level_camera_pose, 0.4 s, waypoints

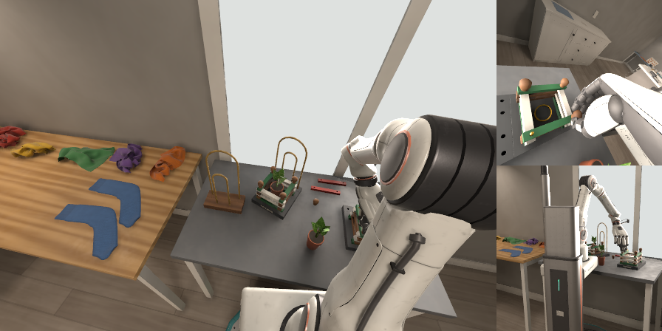R 425 648 344, 1 100 -1, 49 -1 -87, 16, tips 21 50 176, 34 84 178, 9 89 177, -14 57 88, -30 56 79. Base. Camera 791, 0 70 71, 100 0 0
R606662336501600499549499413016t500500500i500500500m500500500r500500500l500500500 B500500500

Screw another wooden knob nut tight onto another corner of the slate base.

R607662336500600499473499404001t502519494i498491497m499490496r500501494l500501496
